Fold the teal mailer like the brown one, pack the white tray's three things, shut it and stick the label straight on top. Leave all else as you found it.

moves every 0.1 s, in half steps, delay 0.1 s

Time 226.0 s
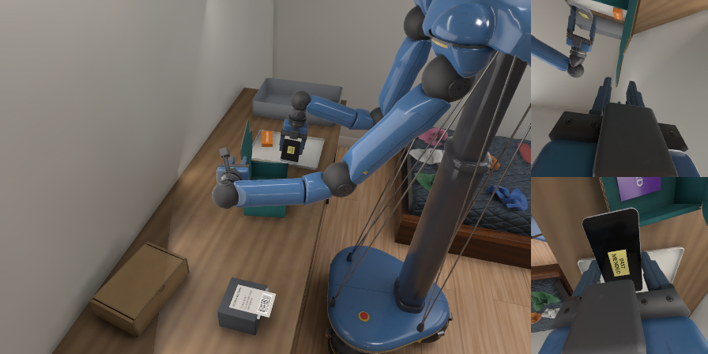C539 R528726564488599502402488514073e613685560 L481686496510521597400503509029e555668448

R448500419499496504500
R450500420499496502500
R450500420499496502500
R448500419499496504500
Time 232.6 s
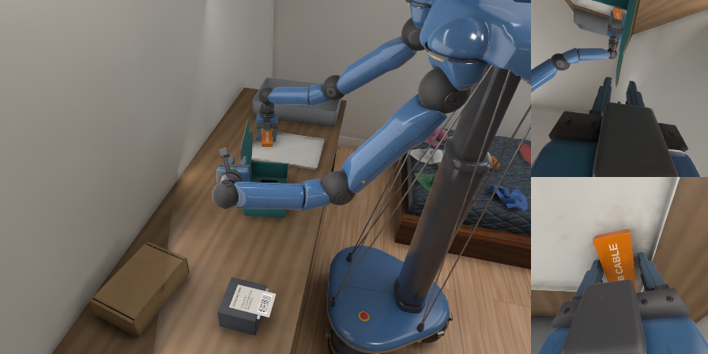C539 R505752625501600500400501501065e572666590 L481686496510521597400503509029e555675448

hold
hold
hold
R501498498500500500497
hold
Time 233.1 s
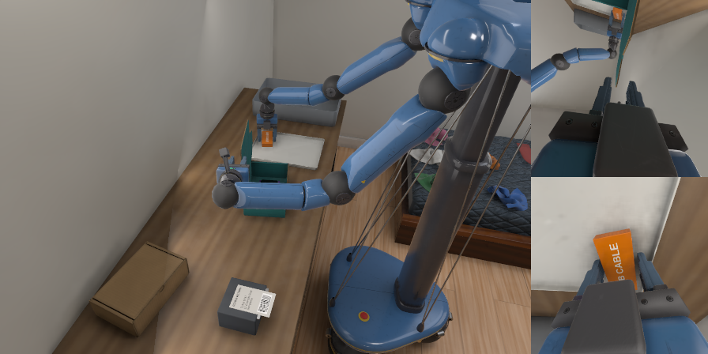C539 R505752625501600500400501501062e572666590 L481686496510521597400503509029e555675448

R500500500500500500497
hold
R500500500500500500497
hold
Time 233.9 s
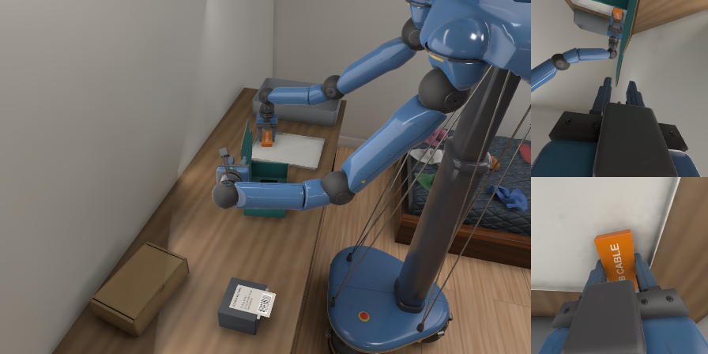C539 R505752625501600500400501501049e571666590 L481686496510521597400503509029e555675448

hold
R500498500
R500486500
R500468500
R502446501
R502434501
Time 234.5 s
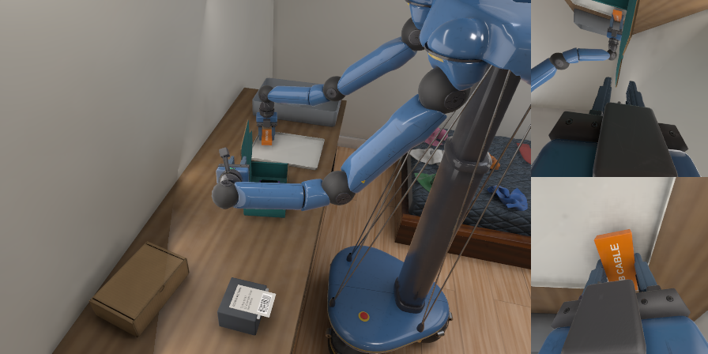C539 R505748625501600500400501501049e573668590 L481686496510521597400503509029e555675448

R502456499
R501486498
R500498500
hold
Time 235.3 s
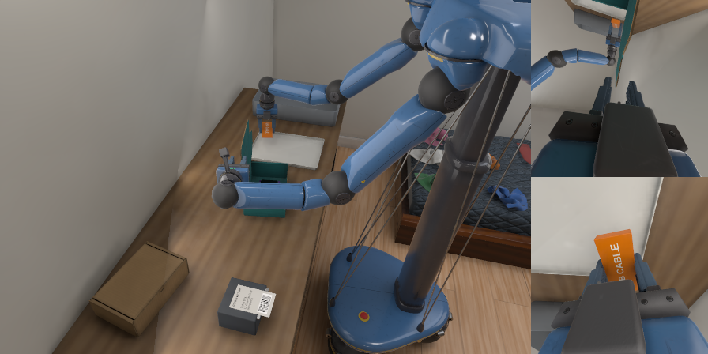C539 R505739625501600500400501501049e575670588 L481686496510521597400503509029e555675448

R522466398501506513500
R521464396501506513500
R521464396500506515500
R518466397500506515500
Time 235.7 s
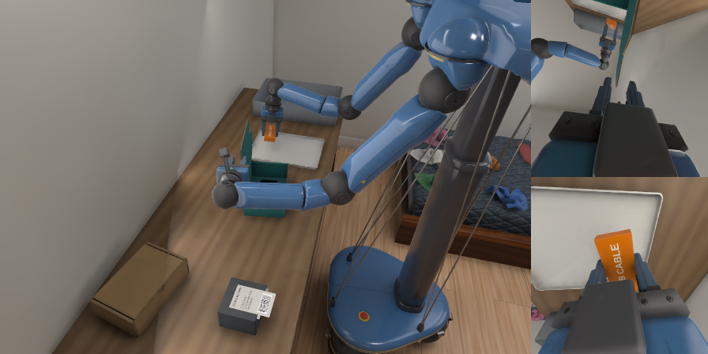C539 R509731602489599501401489505049e591685573 L481686496510521597401503509029e555675448

R513474396499506510500
R507480392498504506500
R500490390
R493498390
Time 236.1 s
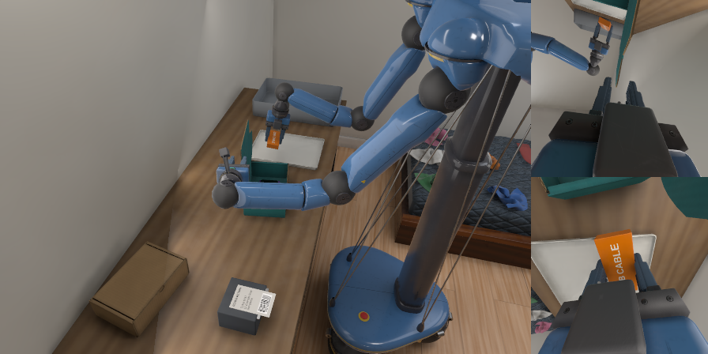C539 R512726582483598502402483509049e598688566 L481686496510521597401503509029e555675448

R489502389
R489502389
R489502391499500498500
R489502391
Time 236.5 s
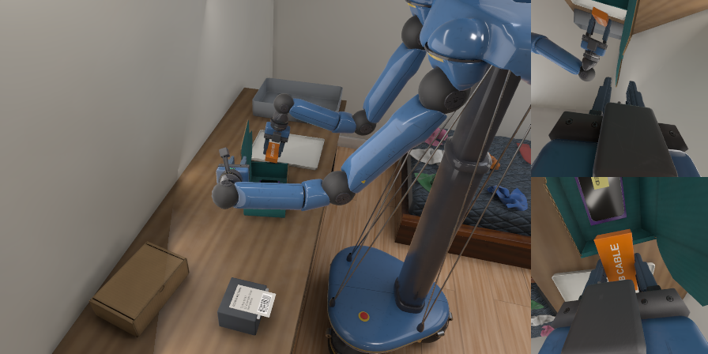C539 R509726557483598502402483509049e597688559 L481686496510521597400503509029e555675448

R487502390499500498500
R488506395
R491528421498500491500
R494556453499500483500
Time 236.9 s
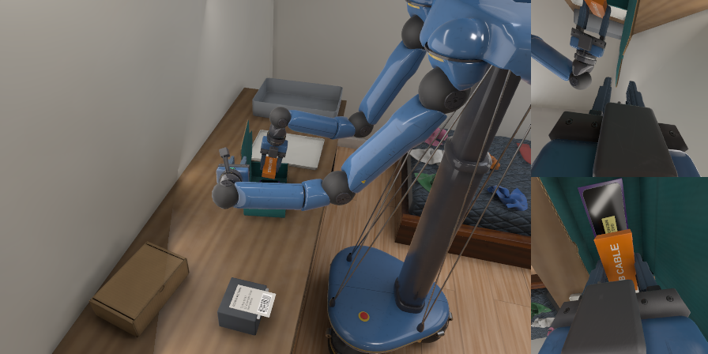C539 R507727533485599502402485509049e592685551 L481686496510521597400503509029e555675448

R497574481497500481500
R499578496497500481500
R500558500
R502534501499500498513
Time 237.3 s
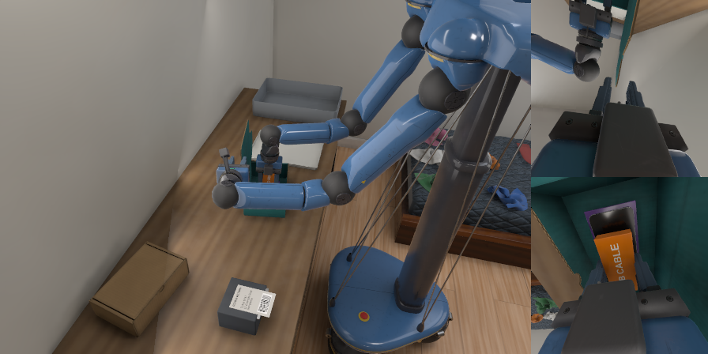C539 R506742527499600501400499509049e583681547 L481686496510521597400503509029e555675448

R502516501
hold
hold
hold
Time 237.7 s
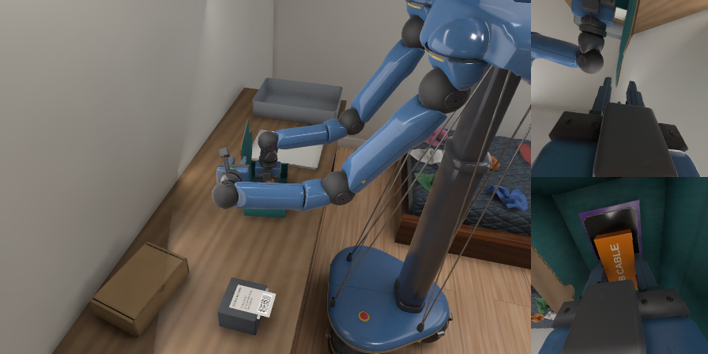C539 R506747527500600500400500509053e582680547 L481686496510521597400503509029e555675448

hold
hold
hold
R503456511501500511493
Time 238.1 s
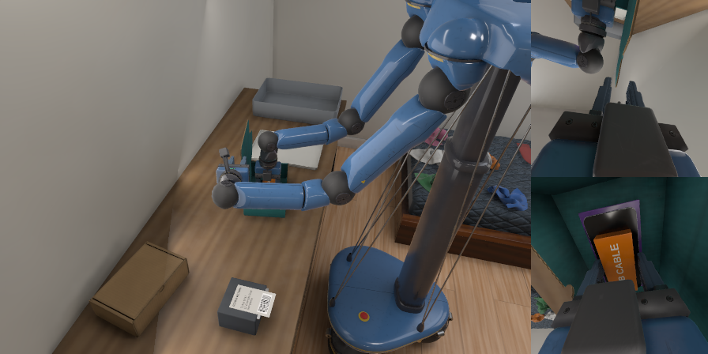C539 R506747527500600500400500509062e582680547 L481686496510521597400503509029e555675448

R506414524500500521485
R510404538497500524500
R509412550495502524485
R508428569490502522500
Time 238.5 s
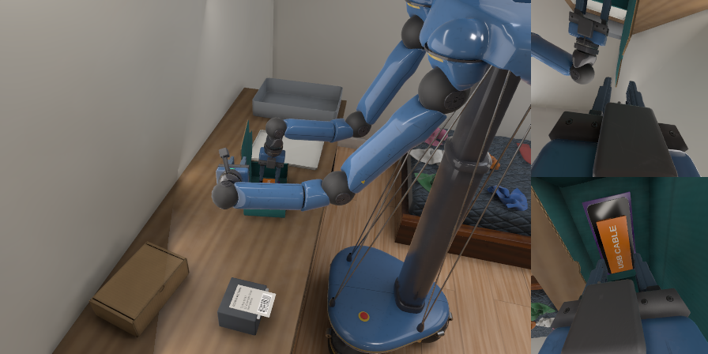C539 R507733532488599499401488509047e591685551 L481686496510521597401503509029e555675448

R507444581484502520493
R505448587480504519500
R501448585481504517496
R486450581480504511500
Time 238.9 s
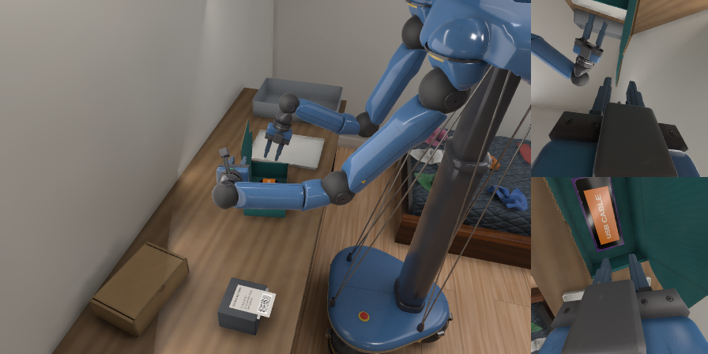C539 R508718548471595489405473514034e601689559 L481686496510521597400503509029e555675448

R468452576478504504500
R448454567479504494500
R432458556479504486500
R429464540479504478500
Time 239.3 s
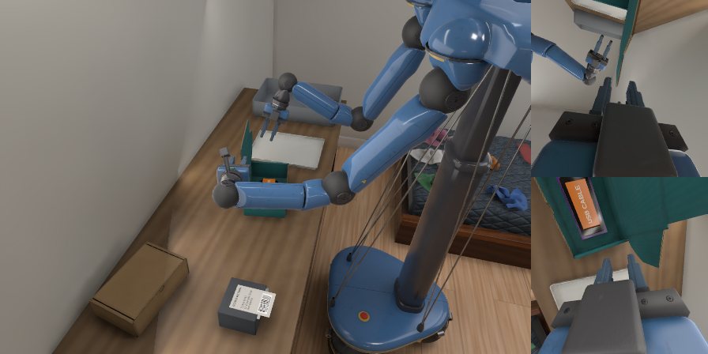C539 R502708565467591474406472521030e593686567 L482686496510521597400503509029e555675448

R437472526481504472500
R463484513489502480500
hold
R502498499
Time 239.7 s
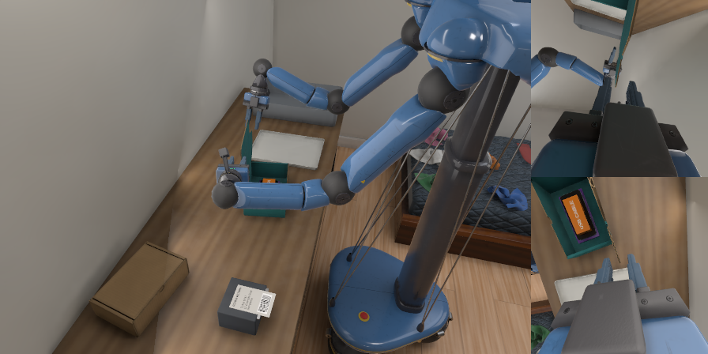C539 R489702572482591463404492526030e573673575 L481687496510521597400504509029e555675448

hold
hold
hold
R498502499
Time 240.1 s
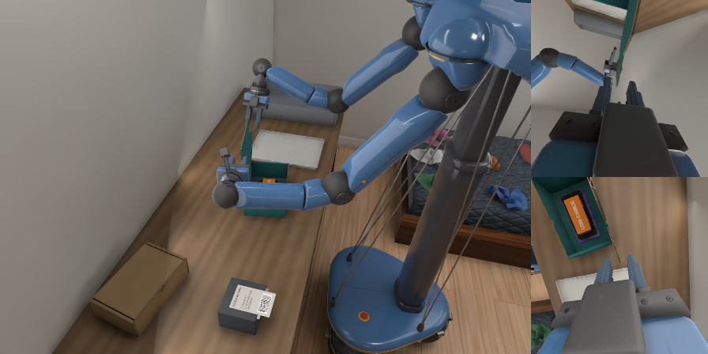C539 R489702572482591463404492526030e573673575 L481686496510521597400503509029e555675448

hold
hold
hold
R502512494502490501496 L504504522500500500497
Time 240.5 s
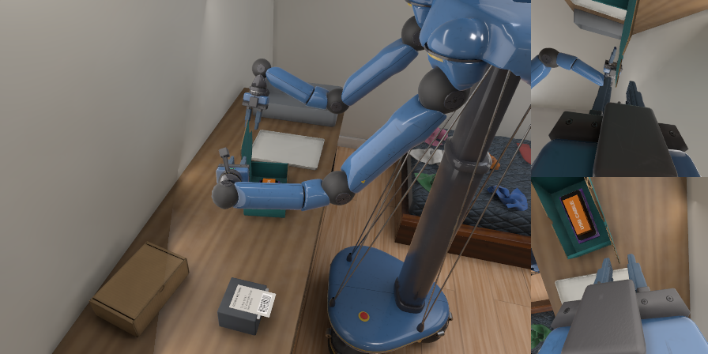C539 R489702572482591463404492526030e573673574 L481686496510521597400503509029e555675448

R501526490502480501494 L505508543
R499532489502478501500 L505510549499500502500
R498530491502478501475 L504510545499498502474
R500516494 L503506528
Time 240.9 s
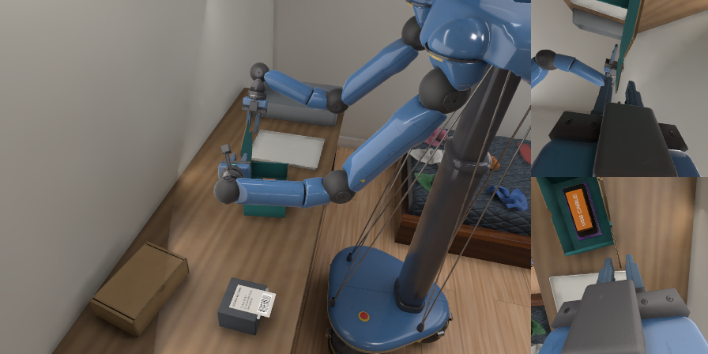C539 R489707570486592462401491515024e572672574 L482688503510521597401503510026e556676451

R501504498
R501500498
R501500498 L502500501500500506500
R506500500 L519500499503500540500
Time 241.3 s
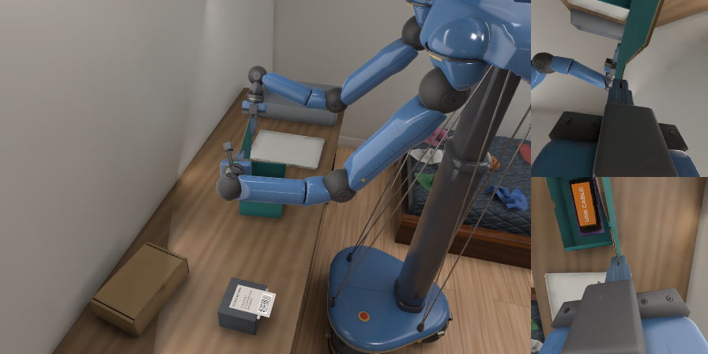C539 R489709569489592462401492509002e571672574 L483689507509521597400503509002e557677452

R513500499 L538504498508498577500
R515500498 L549510497509498600500
R515500498 L549514497509500610500
R513500497499498502500 L540520499507500610500
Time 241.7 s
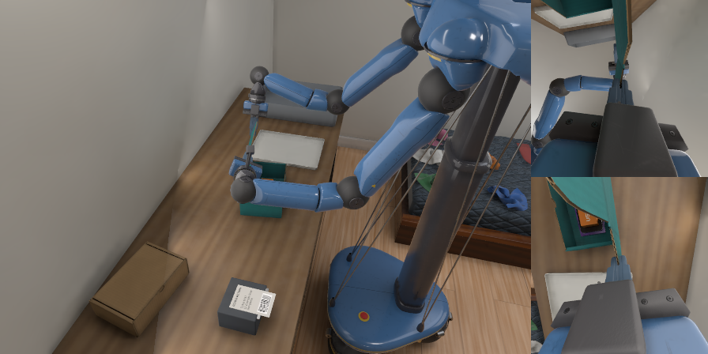C539 R490709569487592462401490509002e573674573 L489690506499518598412454507002e570685452

R509500498501498504500 L529524500508500606500
R507502498499500504500 L521528500507500602500
R505500497499500502500 L514528502507500600500
R504500499 L506526502508500598500
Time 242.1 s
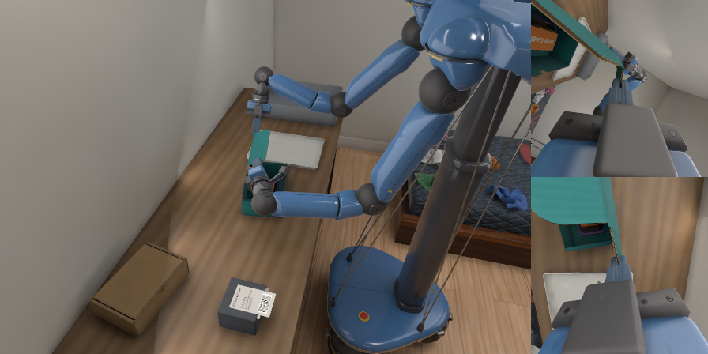C539 R492709569484592463401486509002e577676573 L496695505489506599471404502002e583690452

L499526502507500595500
R502500499 L495526503507500595500
L489522503507498593500
L485520502505498593500
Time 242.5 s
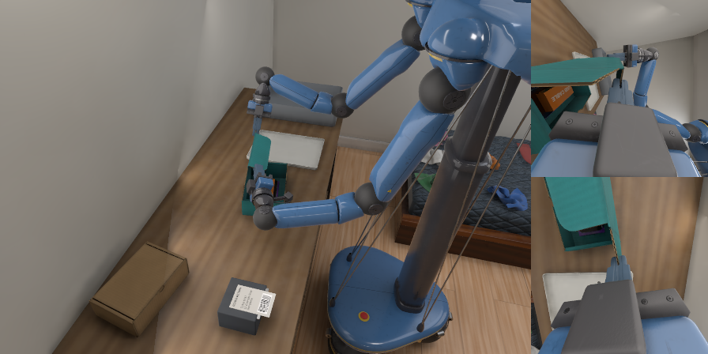C539 R493709569484592463401486509002e577677572 L496701505490491599543410496002e580689452

L489510501503500557500
L504496501500500494500
L510492501497500468514
L508494500497500481500
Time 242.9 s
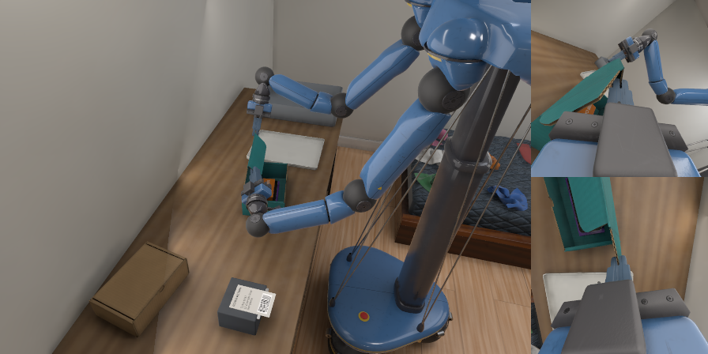C539 R493709569484592463401486509002e577676573 L495703506494485599571429494002e574687452

hold
L499500502500500500500
hold
hold
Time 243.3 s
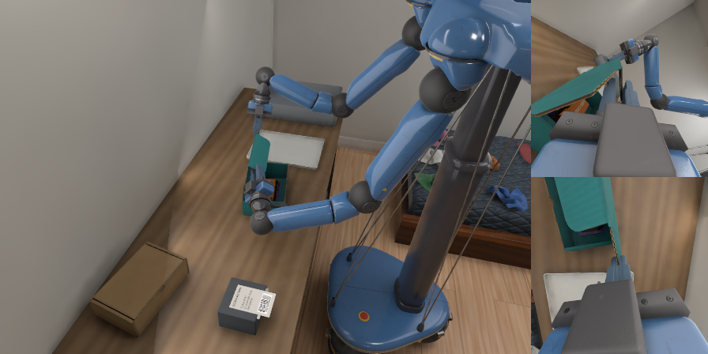C539 R493709569484592463401486509002e577676573 L496703506492486599564423495017e576688452

L503502480490502499500
L508502442474506497500
L507502429458510509503
L500502446441514531500
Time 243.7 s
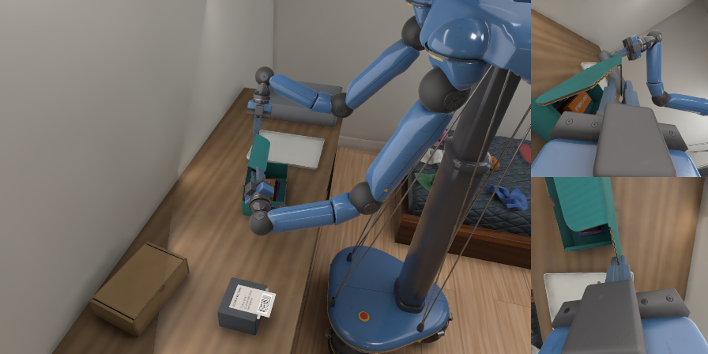C539 R493709569484591463401487508002e577676572 L496703500494496600563423500016e577688450

L496500462433518548506
L495500467431522553500
R502500501499500502500 L492498469431522553504
L489496466431520553500
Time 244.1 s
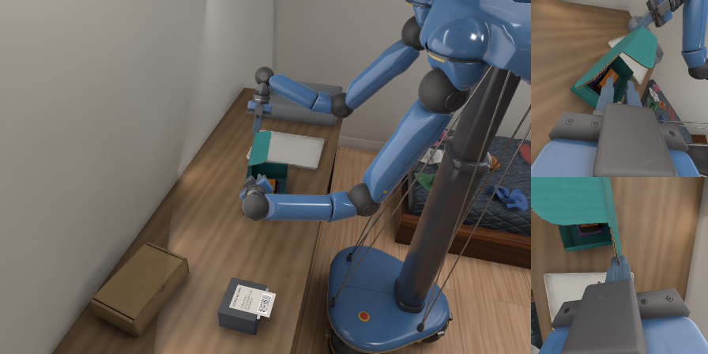C539 R493709569484591463401487509002e577676573 L496703490500542591585453522022e574687448

L488496468439518547500
L490496476455514535500
L490498483463512527500
L490498483466510526500
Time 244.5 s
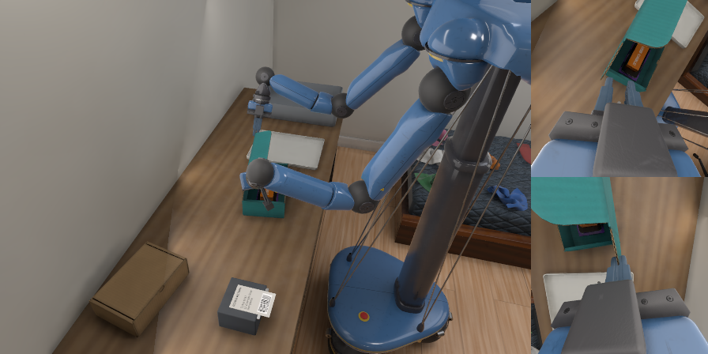C539 R493709569484591463401486509002e577677572 L493702483489576564598496521025e574687451

L482496499467510520503
L467496528469510508500
L465506538475514501500
L480522528485518500500
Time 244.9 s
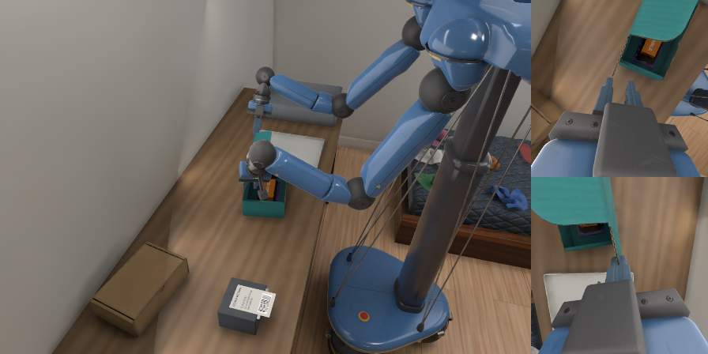C539 R493709569484591463401486509002e577677572 L488702485483589543599514509028e568684457

L493530517494520500496
L499532512498522499500
L499522510500518500472
L498510506
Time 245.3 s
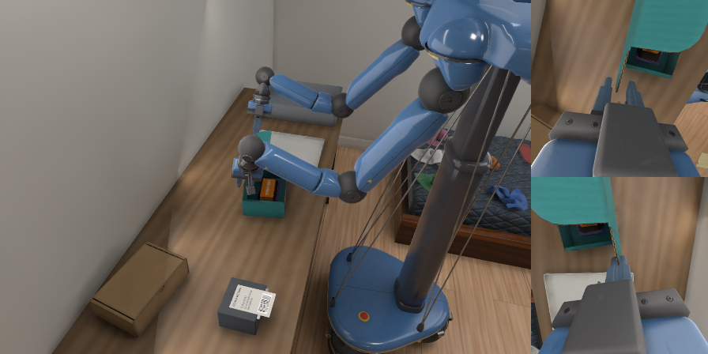C539 R493709569484591463401486509002e577677573 L486708489489591540599514495028e566683458

hold
hold
hold
hold
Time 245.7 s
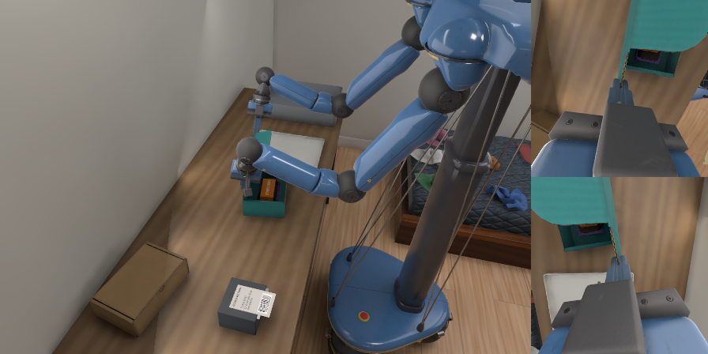C539 R493709569484591463401486509002e577677572 L486709489491591541599514491002e566683458

R504500499498510499500 L506500500500490500500
R511502499496528501500 L515500500502472501500
R520504495493550502500 L522502502506450500500
R530504490489568501500 L529504506509432498500
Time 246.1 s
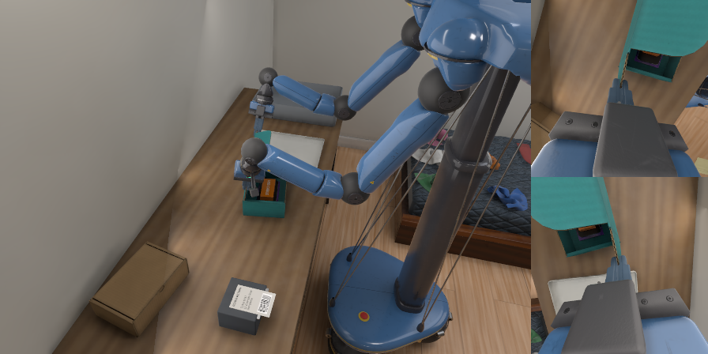C539 R494709568478591464404486523002e580679572 L487709489485590541599514507002e569684458

R532506482489580501500 L534504512511420499500
R531506478487586501500 L534504518511414499500
R526504472487588501500 L532504526511412499500
R522504467488588499500 L527504530513412497500
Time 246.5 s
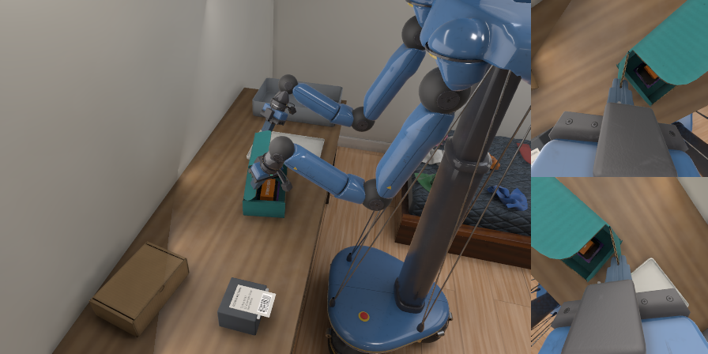C539 R501710564457587476436490576002e597688566 L495710492462587531576511564002e586691458

R514504464487588501500 L522504533515414500500
R510504463487586503500 L517504536514416502500
R514510464486574513500 L518508532516426511500
R521518470488556528500 L525518523516444525500
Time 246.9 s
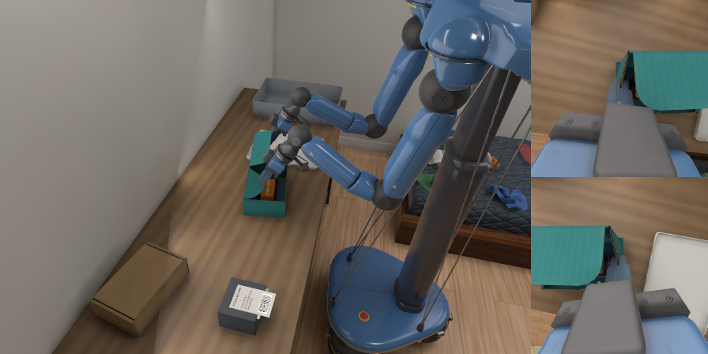C539 R505711557447585501498498600002e609692560 L499711499447584508519503598002e596693461

R530530481493536542500 L534530514514464539500
R536540491498516551500 L538540504511484551500
R536544498504502553500 L536544498506498552500
R529544500507498550500 L528544495503502549500
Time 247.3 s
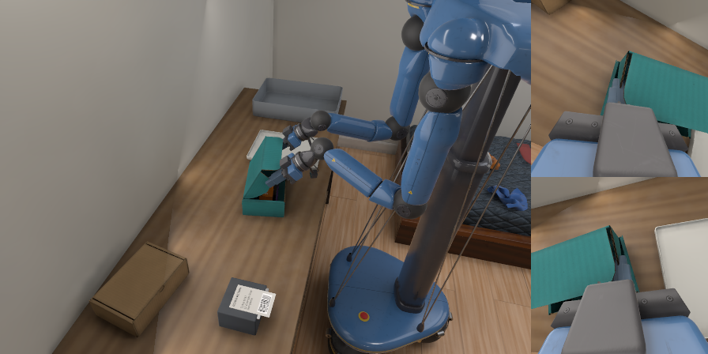C539 R512719553419558512519506598002e637694561 L507719501418557502498494600002e616694449

R521540500505498543500 L520542495502502544500
R511526499503498526500 L511528497501502525500
R504510499 L504512499
R500500500500500500500 L500502500500500500500
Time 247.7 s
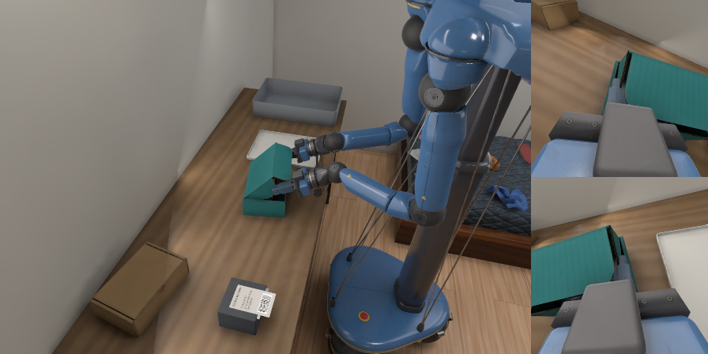C539 R515725553409539512516507598002e646692564 L510725501408539504501493600002e621693443

hold
R500500500500500500514
hold
hold
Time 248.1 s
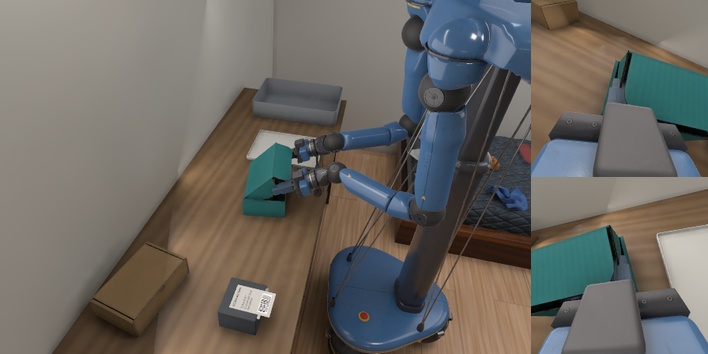C539 R515725553409539512516507598002e646692564 L510725501408539504501493600002e621693443

hold
hold
hold
R504498499
R528490497502498501500
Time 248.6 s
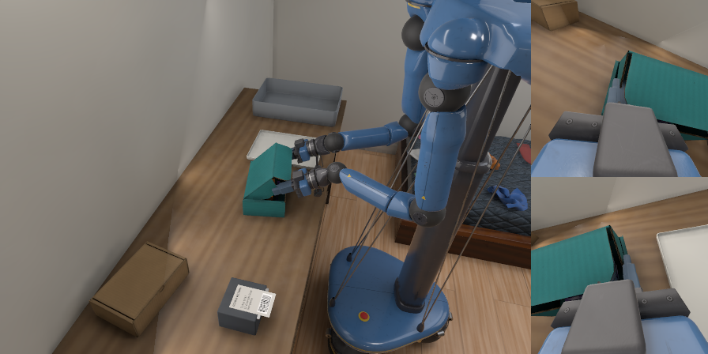C539 R515725553409539512516507598016e646692564 L510725501408539504501493600002e621693443

R548482499504498501500
R546488515507504498500
R530498533512508493500
R513496558520504487500
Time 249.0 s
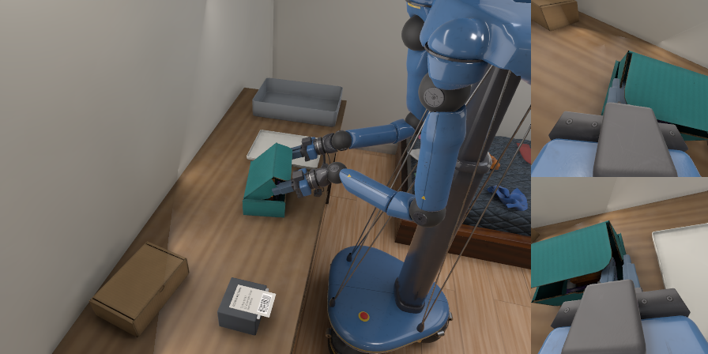C539 R523722554409540514517504599016e653691566 L510725501408539504501493600002e621693443

R503488578529498479506
R498474560532486476500
R492460527529472477500
R492454508529464477500
